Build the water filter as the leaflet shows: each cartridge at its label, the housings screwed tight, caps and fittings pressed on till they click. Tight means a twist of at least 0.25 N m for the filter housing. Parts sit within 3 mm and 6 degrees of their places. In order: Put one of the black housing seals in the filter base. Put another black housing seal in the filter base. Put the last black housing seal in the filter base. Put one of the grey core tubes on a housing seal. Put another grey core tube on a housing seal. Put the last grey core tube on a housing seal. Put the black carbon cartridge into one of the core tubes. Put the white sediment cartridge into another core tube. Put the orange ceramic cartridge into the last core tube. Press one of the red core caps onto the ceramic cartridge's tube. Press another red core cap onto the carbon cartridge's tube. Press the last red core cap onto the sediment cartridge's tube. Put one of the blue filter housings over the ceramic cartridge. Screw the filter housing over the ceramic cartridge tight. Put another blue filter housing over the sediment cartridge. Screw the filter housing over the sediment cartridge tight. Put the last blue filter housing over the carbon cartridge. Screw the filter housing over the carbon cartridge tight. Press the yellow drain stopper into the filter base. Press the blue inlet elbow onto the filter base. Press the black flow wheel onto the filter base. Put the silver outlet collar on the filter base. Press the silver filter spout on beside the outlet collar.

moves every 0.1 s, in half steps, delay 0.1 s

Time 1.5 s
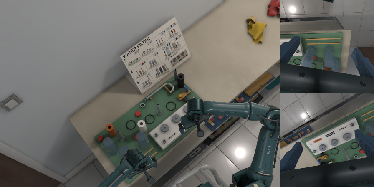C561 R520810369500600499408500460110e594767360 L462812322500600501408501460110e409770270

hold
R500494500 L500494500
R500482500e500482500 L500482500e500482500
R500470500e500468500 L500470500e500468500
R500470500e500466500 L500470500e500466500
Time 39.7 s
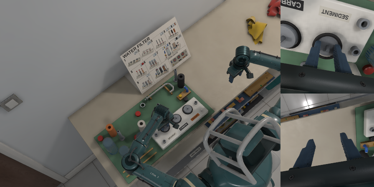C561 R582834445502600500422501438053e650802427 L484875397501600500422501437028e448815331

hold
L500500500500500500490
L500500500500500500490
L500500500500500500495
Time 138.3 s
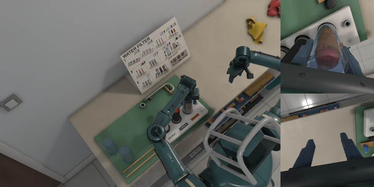C561 R582834445501600500422501438054e651802426 L519856424501600501599499490058e478802360

L500502502500546500500
hold
hold
L500500502500498500513
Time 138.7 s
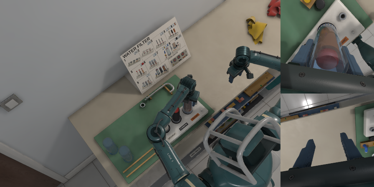C561 R582834445501600500422501438054e651802426 L519856424501600501592500461058e478803360

hold
hold
L500500500500500500500
L500500500500494500500
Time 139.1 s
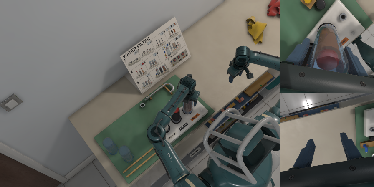C561 R582834445501600500422501438054e651802426 L519856424501600501592500462071e478803361

L500500500500458500500e502492502
L500500500500418500500
L500500500500396500500
L500500498500392498500e500496502
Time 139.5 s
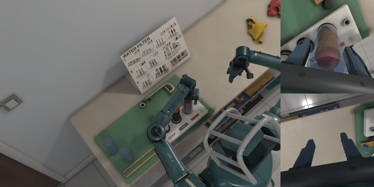C561 R582834445501600500422501438054e651802426 L519856424501600501600499499071e478802361

L500500500500392500500
L500500500500392500500
L500500500500392500500e502496502
L500500498500392500500
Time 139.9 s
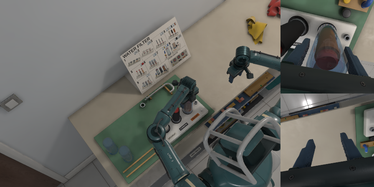C561 R582834445501600500422501438054e651802426 L519856424501600501572499569071e478802360

L500500500500392500500e500490498
L500502500500392498500
L500500500500392498500
L500498500498392500500
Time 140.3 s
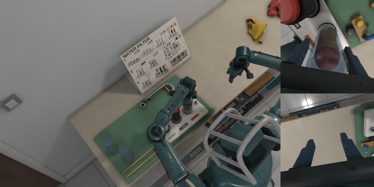C561 R582834445501600500422501438054e651802426 L519856424501600501503499600071e478801360

L500500500498392500500e504494502
L500500500500392500500
L500500500500392500500e500488498
L500500500500392500500
